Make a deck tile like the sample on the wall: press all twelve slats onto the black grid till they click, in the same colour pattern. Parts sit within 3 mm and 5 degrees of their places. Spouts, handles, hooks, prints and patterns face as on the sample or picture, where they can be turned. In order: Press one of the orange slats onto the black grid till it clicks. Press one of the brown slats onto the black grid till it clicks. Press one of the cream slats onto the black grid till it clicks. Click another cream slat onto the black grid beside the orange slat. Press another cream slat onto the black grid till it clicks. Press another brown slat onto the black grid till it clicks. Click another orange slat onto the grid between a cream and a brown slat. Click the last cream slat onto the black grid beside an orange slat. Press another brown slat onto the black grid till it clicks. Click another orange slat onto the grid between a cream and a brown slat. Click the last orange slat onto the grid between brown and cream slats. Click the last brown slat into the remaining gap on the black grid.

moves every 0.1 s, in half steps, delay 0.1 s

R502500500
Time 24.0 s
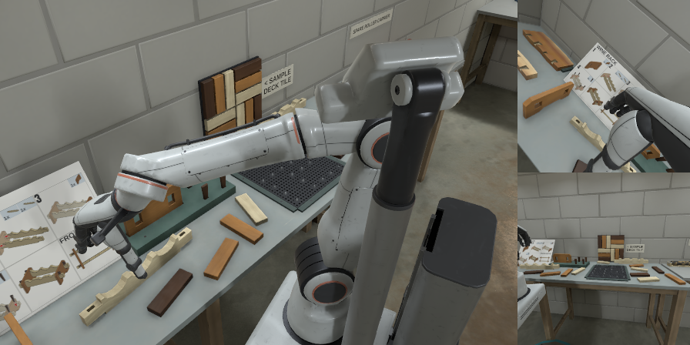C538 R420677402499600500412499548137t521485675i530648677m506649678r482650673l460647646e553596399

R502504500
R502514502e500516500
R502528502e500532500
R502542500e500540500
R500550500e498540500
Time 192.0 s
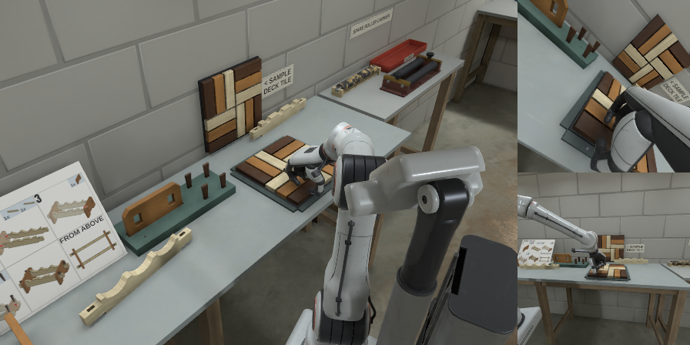C538 R539727520508599509428499570019t524537655i524593656m509562604r486557593l470555584e549625401

R507500506495498505500i500497500
R505500503495498505500t500501500
R505500503493500505500t500502500
R505500503493500505500t500499500
R504500503495498505500t501503499i501495498m500500499r500500498l500501498
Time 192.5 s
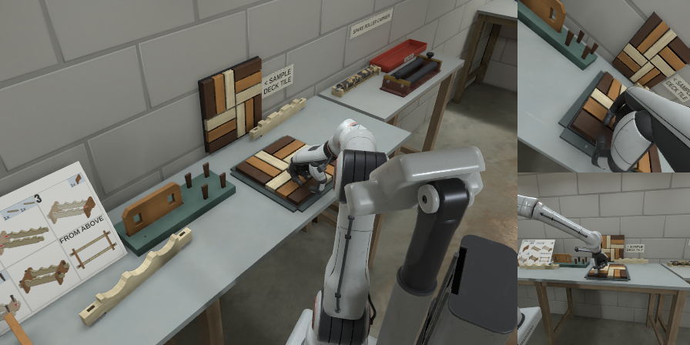C538 R541727521503600503427500569013t524542654i525590657m509562605r486557594l470555585e550626406

R502508500t500502500i500499500m500500501r499500500l500501500
R500516498500500502500t500503499i500497499m500501500r499500500l500500499
R500518498t501506498i501495498m500500497r500501497l501500497
R500520498t500500501i500500501m500500501r500500501l501500500
R500526498t500502500i500498500m500500499r500500498l501500499
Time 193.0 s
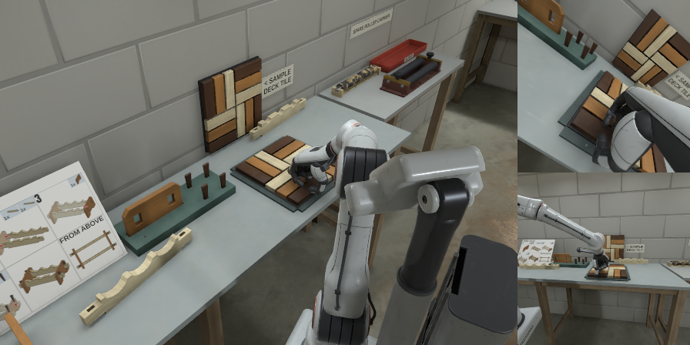C538 R541729522499600501427499568006t525546653i526586654m509562603r486557592l470556582e551627409

R499528496t500503500i500498500m500500496r500500496l500501497
Rt500502501i500498501r500500496l501501496
R501528496m500500495r500500496l501501496
Rt500501502i500499502m500500496r500501496l501501497
Rm500500496l500501497
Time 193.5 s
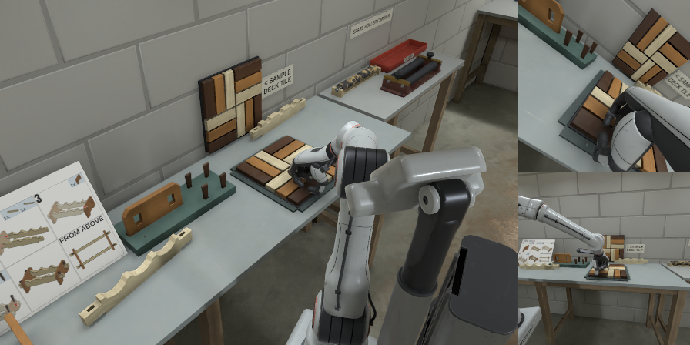C538 R541730522499600501427499569005t525547651i526585653m509561599r486557588l470557579e551627409

R499524496t500500502i499500502m500500496r500501496l500501497
R499506496m500500496r500501496l500501497
R501484496i499501502m500501497
R503452495m500501499r499502499l501500500
R505422495t500500501i500502501m500501502r499501501
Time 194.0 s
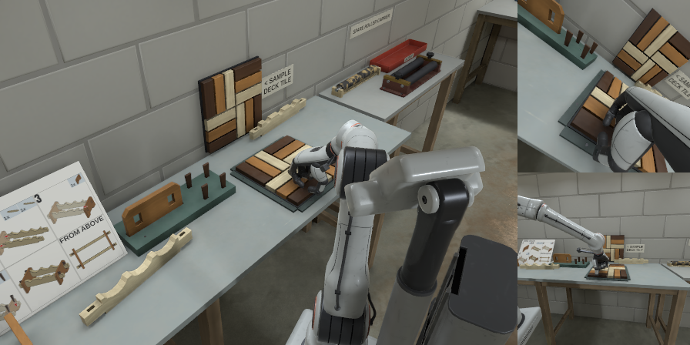C538 R542728522500600500427499568006t525547653i525585655m509562592r486558582l470558574e551626407

R510406490t500494508i498508508m500500504r500499503l501499502
R516408483t499478519i496522519m500500508r500499503l500500504
R518412483t500469520i496531520m500499511r500499508l500499505
R515424485t499472514i499522512m500500508r500499507l500499505
R513442488t498485505i500514504m500500505r500499506l500499504
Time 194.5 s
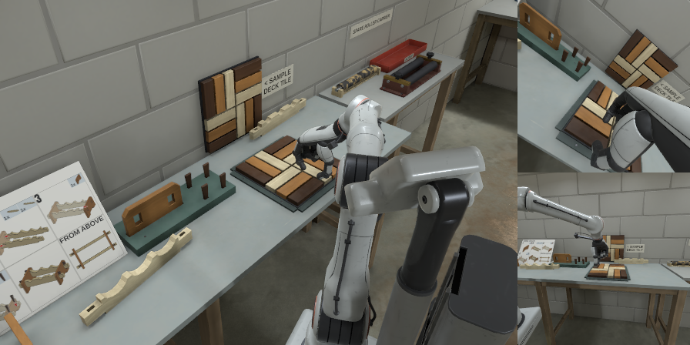C538 R545705519500600502427499568037t524527671i521608674m509562601r486558587l469558579e550625400

R510458490r500500503
R505478495t499498500r500500502l500500502
R500492498l501499502
Rt499499500
hold
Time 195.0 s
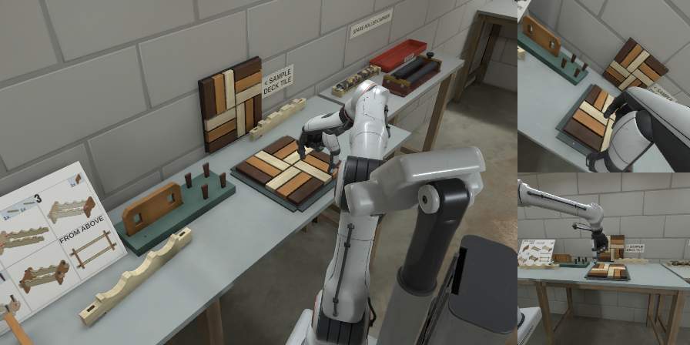C538 R547696517500600501427499568060t522511677i521622678m509562606r486557593l469556584e550625398

hold
hold
hold
hold
hold
